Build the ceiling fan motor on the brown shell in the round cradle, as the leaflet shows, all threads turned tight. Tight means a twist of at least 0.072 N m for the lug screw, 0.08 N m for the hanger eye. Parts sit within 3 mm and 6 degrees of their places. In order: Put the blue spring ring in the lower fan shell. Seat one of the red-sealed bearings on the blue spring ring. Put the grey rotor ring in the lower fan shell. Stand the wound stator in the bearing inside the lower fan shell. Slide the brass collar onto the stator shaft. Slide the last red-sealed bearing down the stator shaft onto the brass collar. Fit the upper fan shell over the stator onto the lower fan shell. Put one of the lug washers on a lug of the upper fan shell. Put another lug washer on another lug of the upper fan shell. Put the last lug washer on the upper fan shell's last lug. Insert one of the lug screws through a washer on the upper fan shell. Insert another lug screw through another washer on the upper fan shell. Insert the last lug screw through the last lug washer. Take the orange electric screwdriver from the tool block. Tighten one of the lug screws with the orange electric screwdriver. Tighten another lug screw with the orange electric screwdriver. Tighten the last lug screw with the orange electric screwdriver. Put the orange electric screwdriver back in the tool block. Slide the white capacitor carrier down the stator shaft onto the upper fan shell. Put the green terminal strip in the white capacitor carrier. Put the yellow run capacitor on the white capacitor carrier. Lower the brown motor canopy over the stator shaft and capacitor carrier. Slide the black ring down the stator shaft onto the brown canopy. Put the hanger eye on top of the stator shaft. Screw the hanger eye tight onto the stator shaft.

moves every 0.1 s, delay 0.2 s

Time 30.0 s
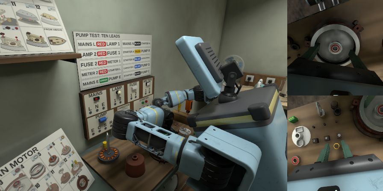C519 R542650490535588469434500425038e598587514 L529653447500600500405500469094e481580391

R500500500 L493469499500496500500e498480493
L486456498500492500500e496473487
L478450497500488500500e493473480
L470450496500486500492e493474476
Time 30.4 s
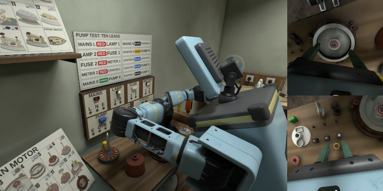C519 R542651490535588469434500425038e598587514 L526641447500600500407500463094e480572387

L460458494500483500500
L452468492499481500473
L447476492499481500500
L444480492500480500460
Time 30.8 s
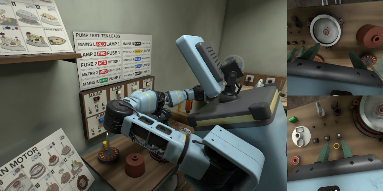C519 R542650490535588469434500425038e598586513 L510623444500600500419500441094e476564376

L442484491500479501460
L442486491500479501460e496495480
L441488492500480500461
L442489491499481500500
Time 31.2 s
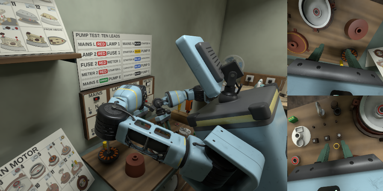C519 R542650490535588469434500425038e598587514 L485615441500600500441500419055e473562365

L441489491499481501500
L442491491500482501500
L444494492500484501500
L451498493500486501500
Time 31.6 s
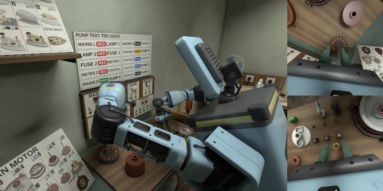C519 R542650490535588469434500425038e598587514 L460610437501600500466500406031e472563361

L477504497500491501500
L502509501500496501500e500499498
L511509502
L507505502
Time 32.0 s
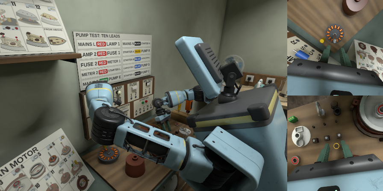C519 R542650490535588469434500425038e598587514 L448611435500600500480500402031e471564362

L502503501
hold
hold
hold
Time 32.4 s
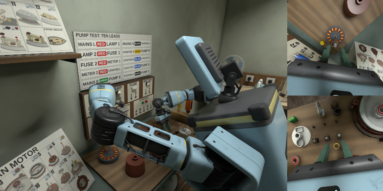C519 R542650490535588469434500425038e598587514 L450613435500600500480500402031e471564362

L500504500
L500508500
L499513499
L499517500
L500520500
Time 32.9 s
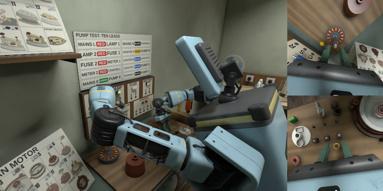C519 R542650490535588469434500425038e598587514 L450616435500600500480500402031e471565362

L500520500
L500520500
L500520500
L500520500
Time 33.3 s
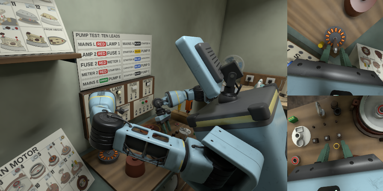C519 R542650490535588469434500425038e598587514 L450625435500600500480500402031e470569361

L500520500
L500518500
L500516500
L500511500
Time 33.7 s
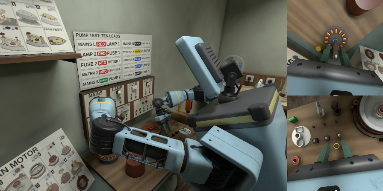C519 R542650490535588469434500425038e598587514 L450633435500600500480500402031e469573361

L500507500
hold
L500501500
L500500500500500500469
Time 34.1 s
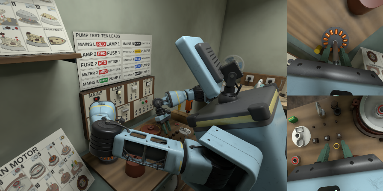C519 R542650490535588469434500425038e598587514 L450636435500600500480500402031e469575361

hold
hold
hold
hold
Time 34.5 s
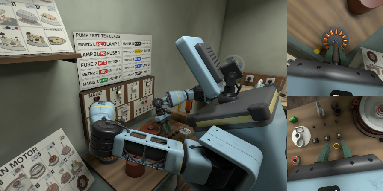C519 R542650490535588469434500425038e598587514 L450636435500600500480500402014e469575361

hold
L500492500
L501483500500501500500
L506464501500504500500
L516451503500508500500e505475500
L536453507501512500500e505475501
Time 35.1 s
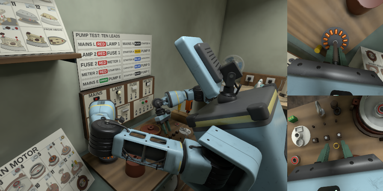C519 R542651490535588469434500425038e598587514 L450631435500600499477499403014e469572361

L553469509501515500500e504483501
L563484509500516500500e504489506
L563489509500517500500e505489509
L564491510500518500500e506491515
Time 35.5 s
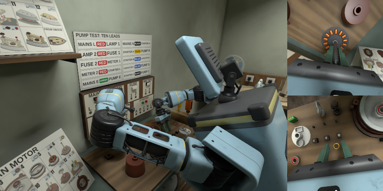C519 R542651490535588469434500425038e598587514 L470619438500600500458500409014e471565362

L564493510500518499500e507492518
L564496510500518499500e509493523
L564497509500518500500e511494527
L564497509500517500500e514493531
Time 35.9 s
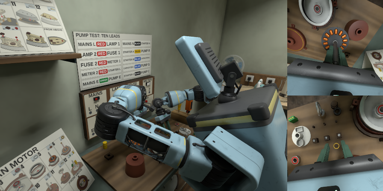C519 R542651490535588469434500425038e598587514 L497617443500600500436500424014e474562370

L561501509500515500500e516493532
L554510509500513500500e515500531
L542519506500510500500e513507528
L524521503500506500500e506511517
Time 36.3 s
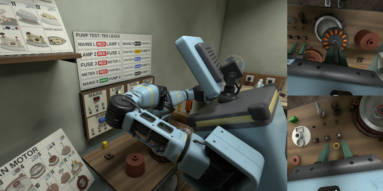C519 R542650490535588469434500425038e598587514 L523620447500600500420500440014e480561383

L508517501e501509507
L499511500e500504502
L499504499e500503501
L500499499e499501499
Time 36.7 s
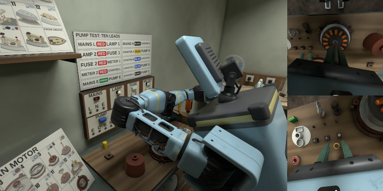C519 R542650490535588469434500425038e598587514 L529629447500600500417500445014e482565388

Le500498499
hold
hold
hold
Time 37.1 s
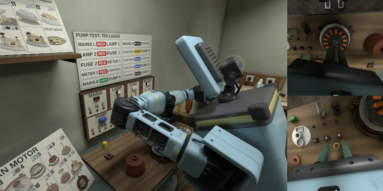C519 R542650490535588469434500425038e598586514 L529630447500600500417500445014e482565388

L501497501
L501499501
L500501500
L500501500
L500500500
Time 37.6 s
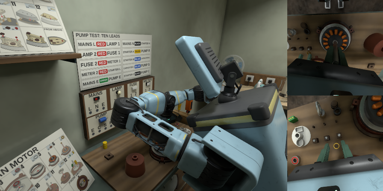C519 R542650490535588469434500425038e598587514 L529631448500600500417500445014e482566388

L500499500
L500499500
L501500499
L501500499
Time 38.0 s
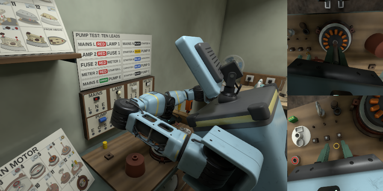C519 R542650490535588469434500425038e598587514 L529633448500600500417500445014e482567389

L500500499
L500500500
L500499500
hold
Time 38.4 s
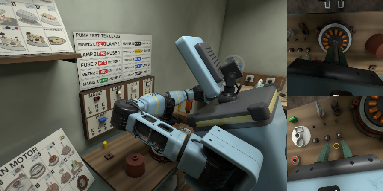C519 R542650490535588469434500425038e598587514 L529635448500600500417500445014e481568389

hold
L501496500
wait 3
L501496499
hold
hold
